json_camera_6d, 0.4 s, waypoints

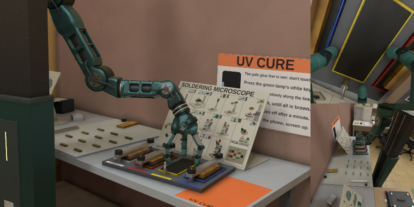R 98 190 1358, -2 98 18, -79 -13 59, 96, tips 0 -57 152, 48 28 153, -49 28 152. Base. Camera 467, 2 -98 -18
{"arm": {"position": [0.098, 0.190, 1.358], "rotation": [-0.608, 0.130, -0.783, -0.794, -0.129, 0.594], "gripper": 0.096, "thumb": [0.000, -0.057, 0.152], "index": [0.048, 0.028, 0.153], "middle": [-0.049, 0.028, 0.152]}, "base": [0.000, 0.000, 0.000]}

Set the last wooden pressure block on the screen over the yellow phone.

{"arm": {"position": [0.097, 0.161, 1.362], "rotation": [-0.607, 0.130, -0.784, -0.794, -0.130, 0.593], "gripper": 0.096, "thumb": [0.000, -0.055, 0.152], "index": [0.048, 0.028, 0.152], "middle": [-0.048, 0.028, 0.152]}, "base": [0.000, 0.000, 0.000]}
